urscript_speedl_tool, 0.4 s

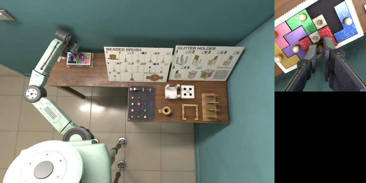R -414 1220 494, 0 100 0, -86 0 50, 9. Base. Camera 1296, 1 98 18, 100 -1 0

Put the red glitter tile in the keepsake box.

speedl(in_tool([0.000, 0.000, 0.014, 0.00, 0.00, -0.02]), a=5)
rq_move(255)
set_base([0.000, 0.000, 0.000])
